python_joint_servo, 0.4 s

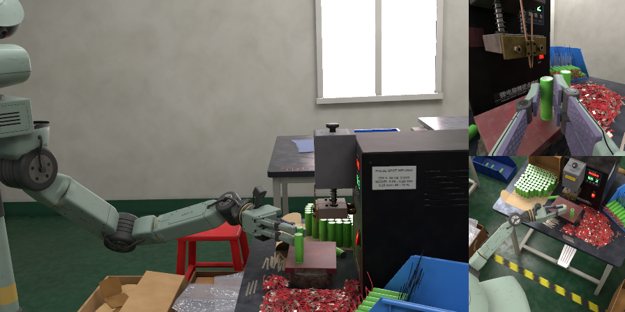R joints -18 44 71 98 -102 -35 -126, 654 -494 93, -3 -100 -2, -100 3 0, 17. Torso joints 585. Camera -159 -1353 529, 59 78 -21, 79 -61 -6
arm.servo_j([-0.322, 0.767, 1.231, 1.709, -1.780, -0.608, -2.207])
arm.gripper.move(0.017)
torso.move(0.585)

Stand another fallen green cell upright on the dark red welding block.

arm.servo_j([-0.323, 0.766, 1.231, 1.709, -1.780, -0.609, -2.205])
arm.gripper.move(0.030)
